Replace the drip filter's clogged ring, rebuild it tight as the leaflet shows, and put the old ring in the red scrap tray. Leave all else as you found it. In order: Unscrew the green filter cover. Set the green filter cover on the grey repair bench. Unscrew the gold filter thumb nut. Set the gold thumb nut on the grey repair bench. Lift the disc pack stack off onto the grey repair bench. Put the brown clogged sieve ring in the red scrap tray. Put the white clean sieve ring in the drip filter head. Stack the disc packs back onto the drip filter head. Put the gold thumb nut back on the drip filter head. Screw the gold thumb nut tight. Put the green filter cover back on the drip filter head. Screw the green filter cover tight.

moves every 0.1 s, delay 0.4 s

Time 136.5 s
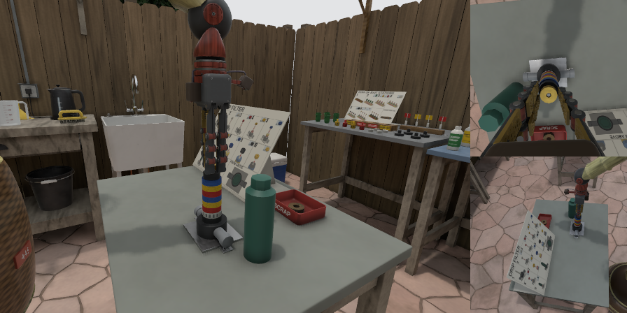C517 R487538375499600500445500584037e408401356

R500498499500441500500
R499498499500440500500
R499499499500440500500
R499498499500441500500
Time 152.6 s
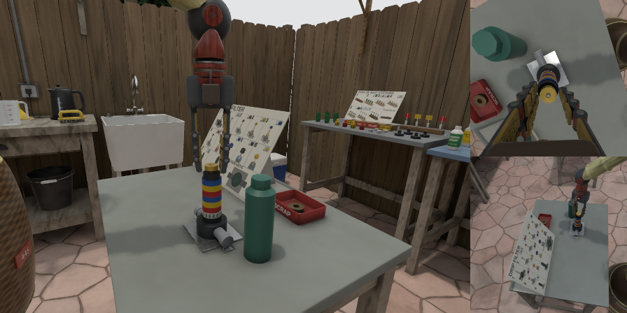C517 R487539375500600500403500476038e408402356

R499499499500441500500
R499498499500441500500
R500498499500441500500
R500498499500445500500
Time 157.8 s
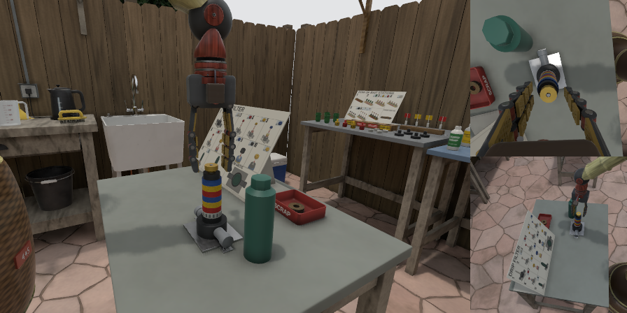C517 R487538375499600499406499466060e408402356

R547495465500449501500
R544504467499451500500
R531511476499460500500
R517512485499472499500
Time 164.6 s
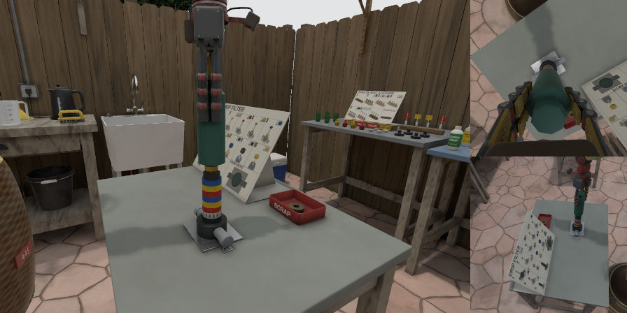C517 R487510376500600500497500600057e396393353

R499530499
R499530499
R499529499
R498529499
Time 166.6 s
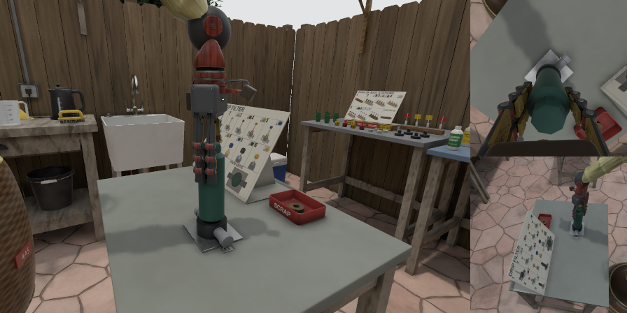C517 R487543376500600500531500595057e410404356

R498500499500558500500
R498500499500558500500
R498500499500558500500
R498500499500558500500
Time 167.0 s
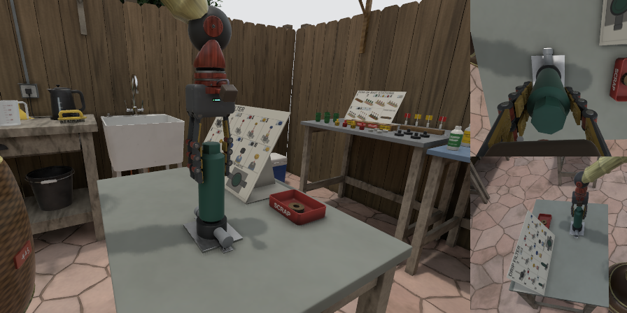C517 R487543376500600499590501543057e410404356

R498500499500557500500
R498500499500557499500
R498500499500558499500
R498500499500558499500
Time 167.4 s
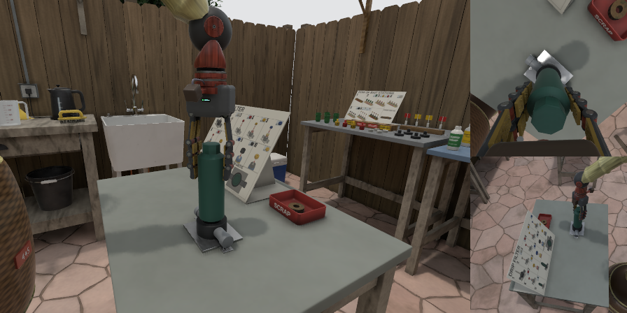C517 R487543376499600499593500464057e410404356

R498500499500558499500
R498500500500558499500
R498500500500558500500
R498500500500558500500
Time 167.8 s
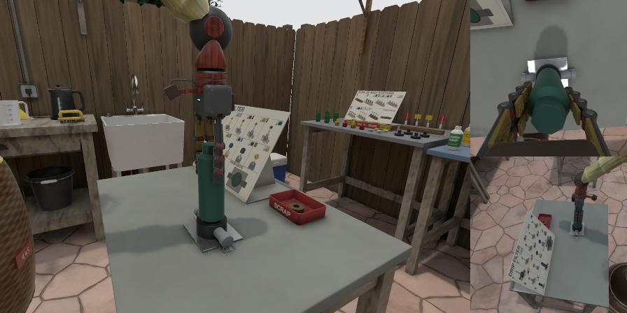C517 R487543376499600500538500408057e410404356

R498500500500558500500
R498500500500558500500
R498500500500557500500
R498500500500557500500
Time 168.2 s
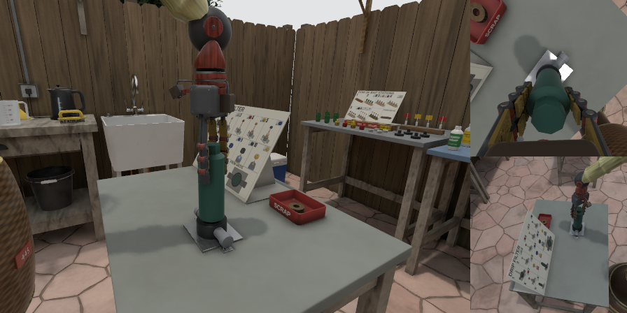C517 R487543375500600500459500409057e410404356

R499500500500558500500
R499500500500558500500
R499500500500558500500
R499500500500558500500
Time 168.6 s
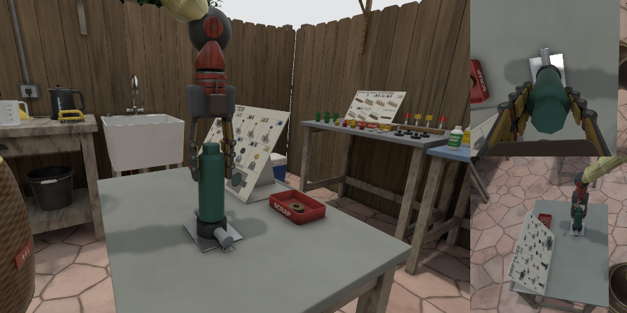C517 R487543375500600500406499467057e410404356

R499500500500558500500
R499500500500554500500
R499500499500535500500
R499500499500514500500
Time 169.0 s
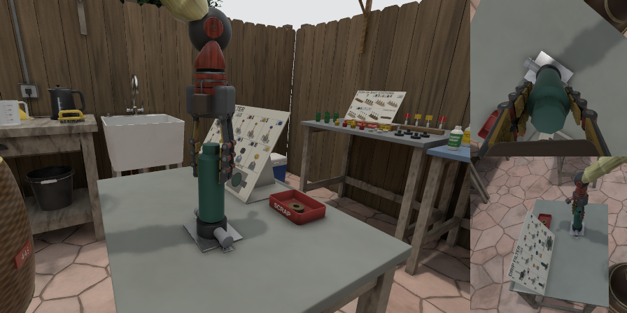C517 R487544376499600500412500547057e410404356

hold
hold
R499498499500500500500
hold
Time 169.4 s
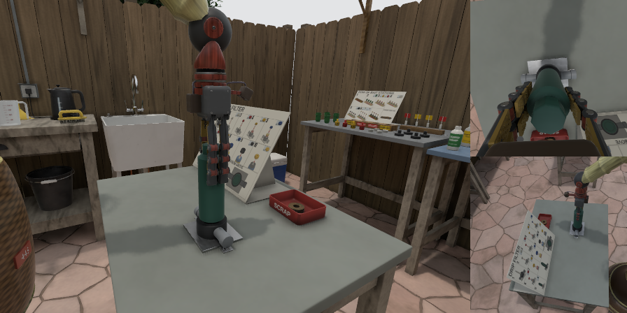C517 R487544376499600500455500589057e410404356

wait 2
R499499499500500500511
R499500499
hold
R499500499500496500500
R499500499500476500500
R499499500500455500500
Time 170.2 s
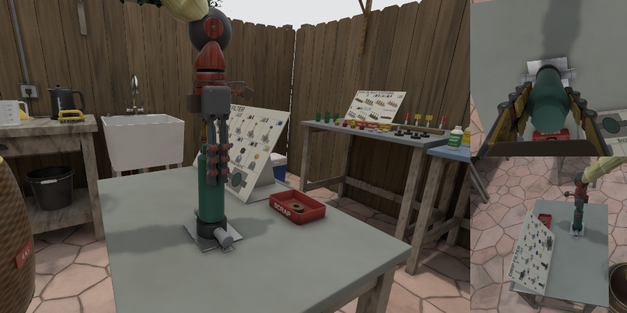C517 R487544376499600500456500590057e410404356

R499498499500443500500
R499498499500441500500
R499498499500441500500
R499498499500441500500
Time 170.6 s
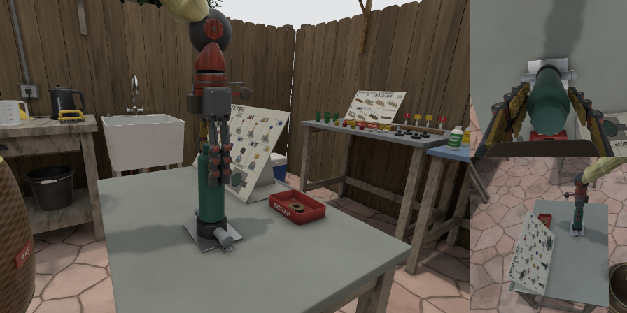C517 R487544376499600500445500583068e411405356

R499498499500441500500
R499498499500441500500
R499498499500441500500
R500498499500441500500
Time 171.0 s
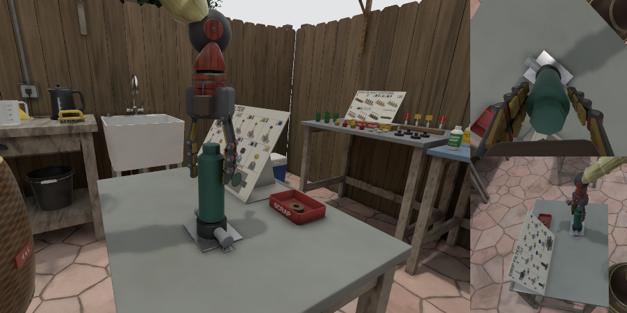C517 R487544376499600499401500517068e410404356

R500499499500441501500
R500499499500441501500
R499499499500441500500
R499498499500441500500
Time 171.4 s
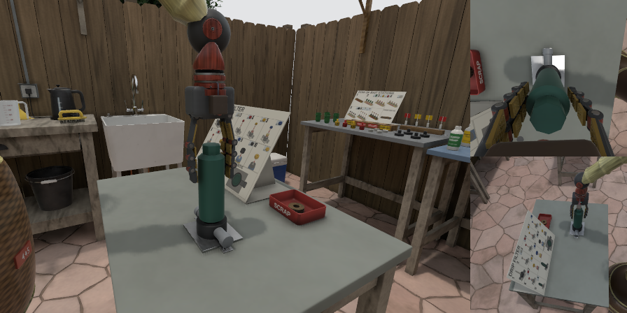C517 R487544376500600499421499439068e410404356

R498498499500441500500
R499498499500441500500
R499498499500441500500
R500498499500441500500
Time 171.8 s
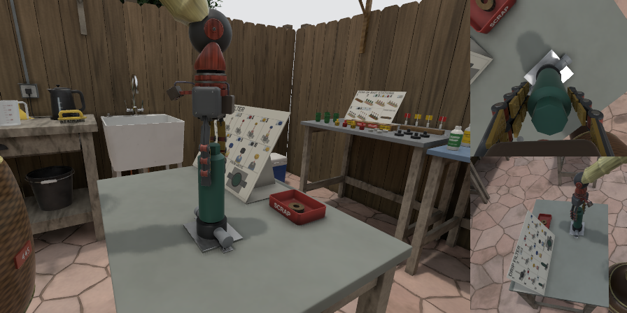C517 R487544376500600499493499400068e410404356

R500498499500441500500
R499499499500441500500
R499499499500441500500
R499499499500441500500
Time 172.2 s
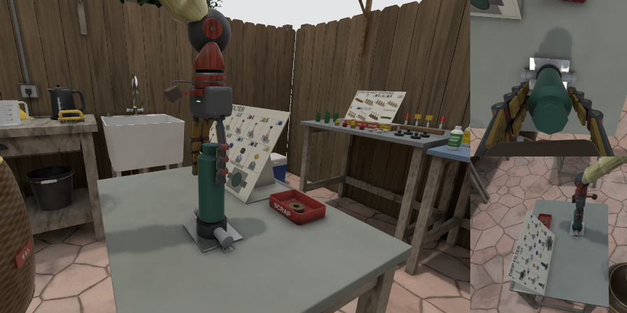C517 R487544376500600499569500428068e410404356

R500498499500441500500
R499498499500441500500
R499498499500441500500
R499498499500441500500
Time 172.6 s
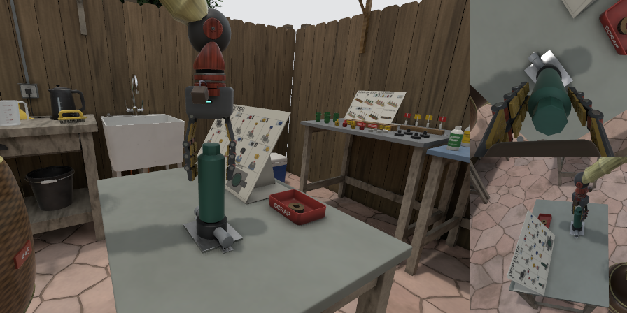C517 R487544376500600499600500502068e410404356

R499498499500441500500
R499498499500445500500
R499499499500464500500
R499499499500485500500
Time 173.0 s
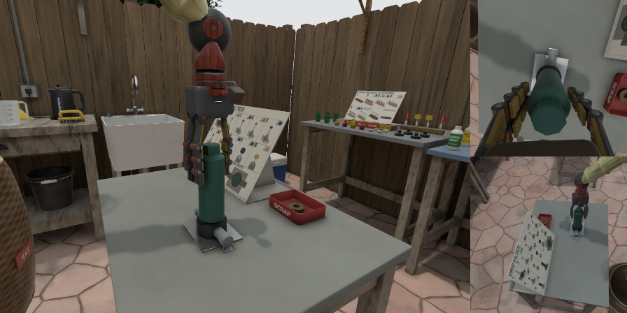C517 R487544376500600499565501576068e410404356

hold
hold
R500498499500501500460
R500498499500501500460
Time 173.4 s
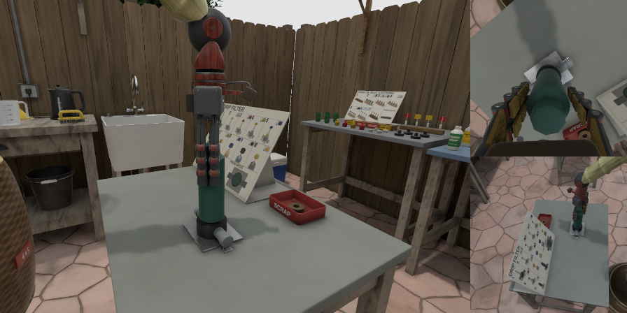C517 R487544376500600499499501600068e410404356

R500498499500500500460
R500499499501504500500
R500499499501523500500
R499499499500545500460
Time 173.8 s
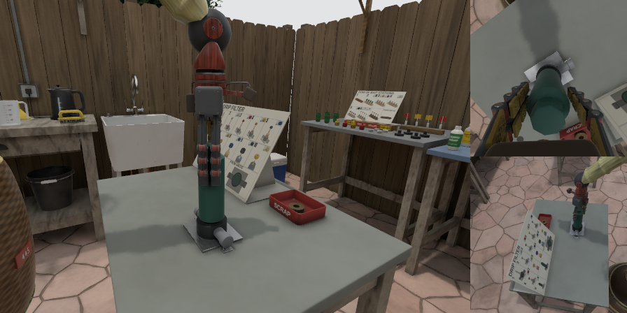C517 R487544376500600499497501600068e410404356

R499499500500557500460
R499499500500559500490
R499499500500559500490
R499499500500560500490
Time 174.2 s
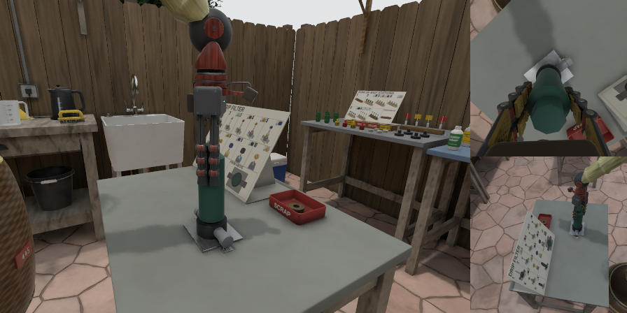C517 R488544375499600500518500598058e411404356

R499499500500560500500
R499499500500559500500
R499499500500559500500
R499499500500559500500
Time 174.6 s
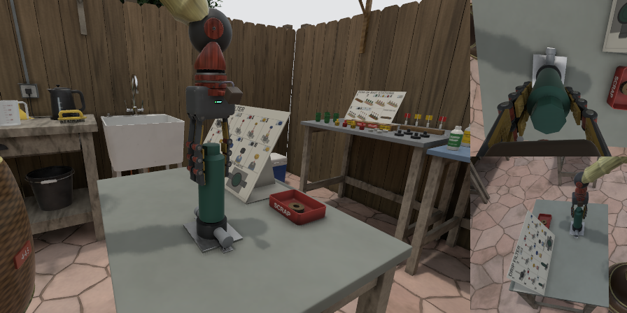C517 R487544375499600500585501553057e411404356

R500499500500559499500
R500499500500559499500
R500499500500559499500
R500499500500559499500
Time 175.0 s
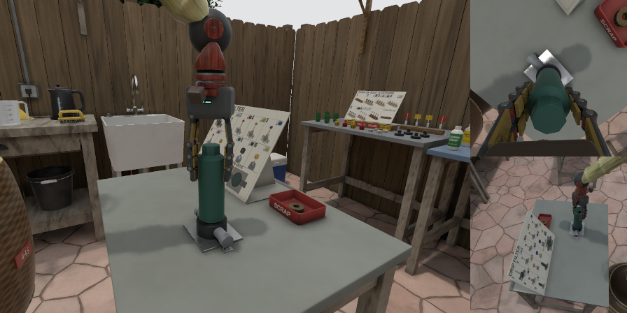C517 R487544375499600500596501473057e411404356

R500499500500560499500
R500499500500560499500
R500499500500559499500
R500499499500559499500
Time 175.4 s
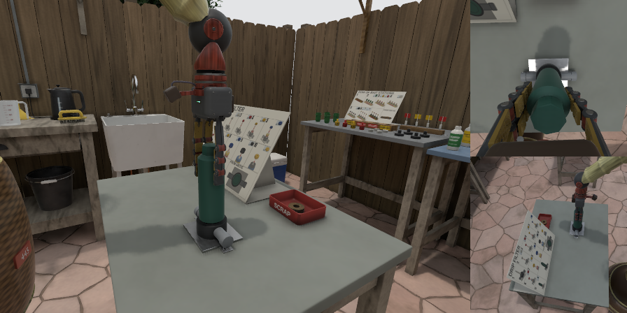C517 R487544375499600500545500411057e411405356

R500499499500559500500
R500499499500559500500
R500500499499559500500
R500500499499559500500
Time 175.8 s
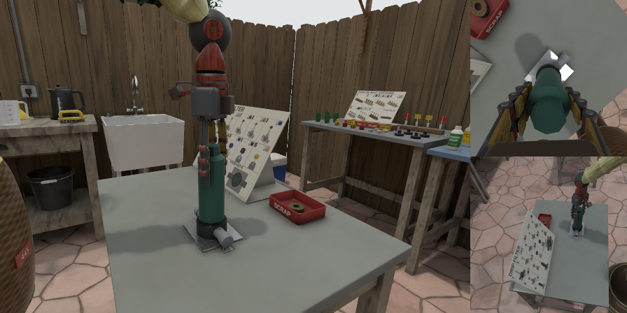C517 R487544376499600500463500407057e411405356

R500500499500559500500
R499500499500560500500
R499500499500560500500
R499500499500559500500
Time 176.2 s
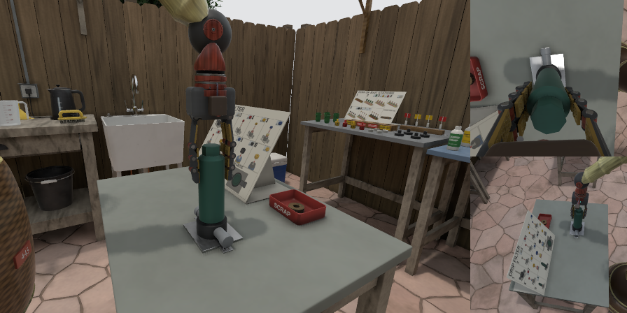C517 R487544376500600500406500465057e411405356

R499500499500559500500
R499500499500555500500
R499500499500536500500
R499500499500515500500
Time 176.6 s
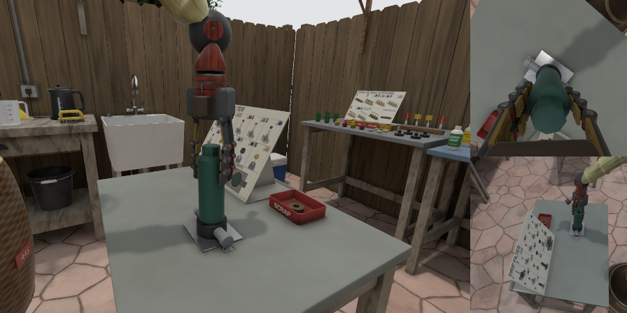C517 R487544376500600500411500546057e411405356

hold
hold
R499500499500500500511
hold
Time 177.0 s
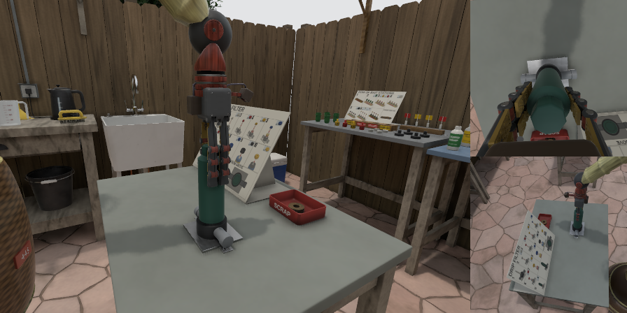C517 R488545376500600500455500589057e411405356

hold
R499500499500495500500
R499500499500476500500
R499499499500455500500
R498497499500443500500
R498497499500441500500
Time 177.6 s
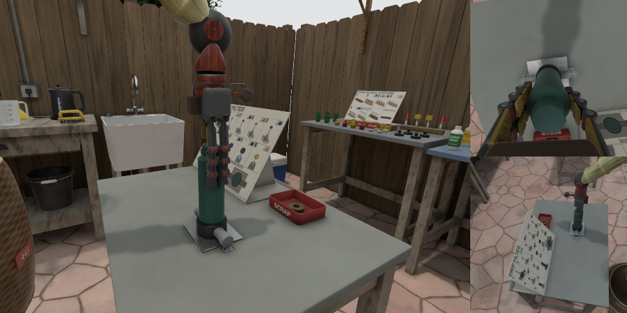C517 R488545376500600500456500590057e411405356

R499498499500441500500
R500499499500441500500
R500499499500441500500
R499498499500441500500
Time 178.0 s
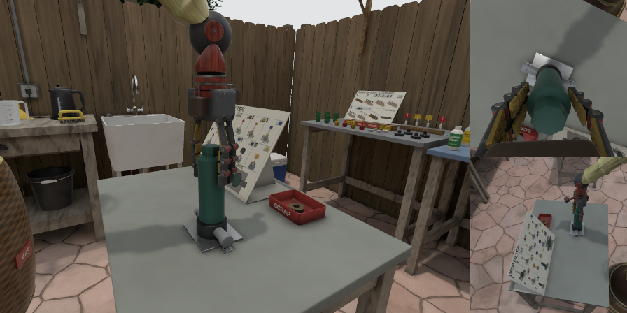C517 R487545376500600499412500547068e411405356

R498498499500441500500
R499498499500441500500
R499498499500441500500
R500498499500440500500
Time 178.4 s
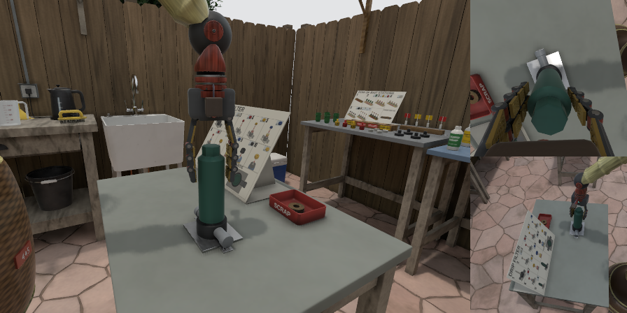C517 R488545376500600499410500457068e411405357

R499499499500440500500
R499499499500441500500
R499498499500441500500
R500498499500441500500
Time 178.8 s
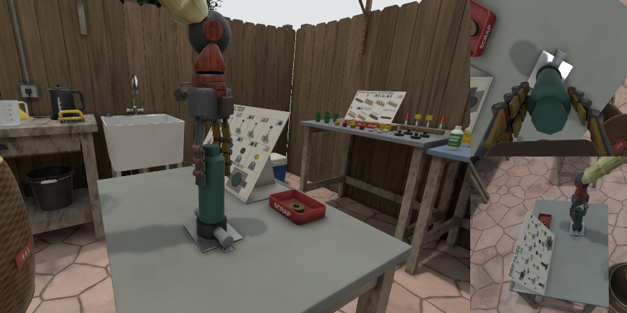C517 R487545376500600500462500408068e411405356

R500498499499441500500
R499499499499441500500
R499498499500441500500
R499498499500441500500
